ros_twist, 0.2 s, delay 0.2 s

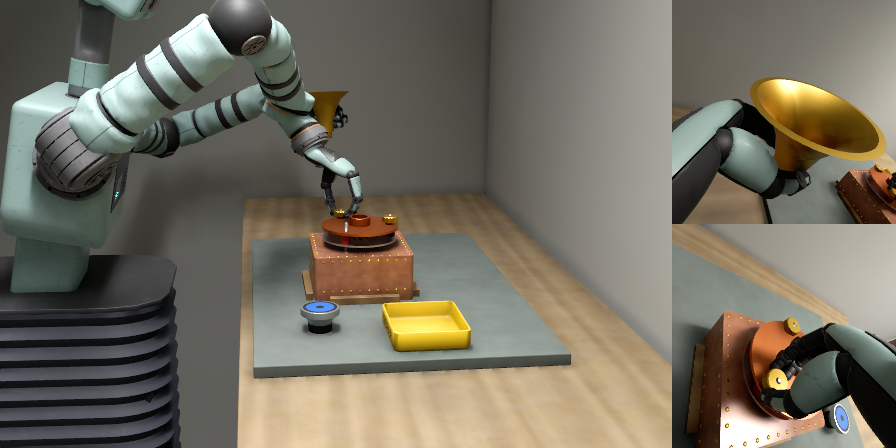R 493 -75 981, 0 0 -100, 77 -63 0, 18, tips 14 24 104, 21 55 105, 5 56 104. L 498 304 1078, 0 -95 -31, -100 0 0, 28, tips 13 -18 104, 20 -59 105, 5 -60 105. Base. Camera 349 -1661 1363, 8 97 -25, 100 -9 -1

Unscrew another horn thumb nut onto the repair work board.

right_twist: {linear: {x: -0.002, y: -0.002, z: 0.000}, angular: {x: 0.00, y: 0.00, z: 2.17}}
right_gripper: {position: 0.003}
right_thumb: {thumb_x: 0.000, thumb_y: 0.000, thumb_z: 0.000}
right_index: {index_x: 0.000, index_y: 0.000, index_z: 0.000}
right_middle: {middle_x: 0.000, middle_y: 0.000, middle_z: 0.000}
left_twist: {linear: {x: 0.000, y: 0.000, z: 0.000}, angular: {x: 0.00, y: 0.00, z: 0.00}}
left_gripper: {position: 0.014}
left_thumb: {thumb_x: 0.000, thumb_y: 0.000, thumb_z: 0.000}
left_index: {index_x: 0.000, index_y: 0.000, index_z: 0.000}
left_middle: {middle_x: 0.002, middle_y: 0.007, middle_z: -0.006}
cmd_vel: {linear: {x: 0.000, y: 0.000}, angular: {z: 0.00}}
